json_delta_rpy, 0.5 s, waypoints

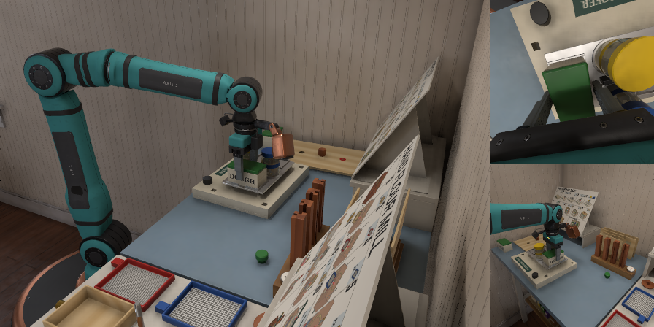R 558 -31 97, 0 0 -100, 40 91 0, 70. Base. Camera 674 -1053 616, -10 89 -44, 99 11 -2

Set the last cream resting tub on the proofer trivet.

{"arm": {"position": {"x": 2.1, "y": 24.7, "z": 84.3}, "rotation": {"roll": 0.8, "pitch": 1.3, "yaw": -5.8}}}
